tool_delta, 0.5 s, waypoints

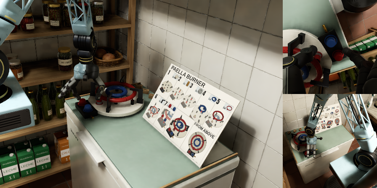R -223 654 1209, 1 100 1, -100 1 -5, 66, tips 0 -45 176, 30 125 157, 0 44 178, -30 125 157. Base. Camera 1623, 2 46 89, 100 -5 0

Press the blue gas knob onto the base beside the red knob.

R517417442515491469503t500498500i500500500m500501500r500500501 B500500500
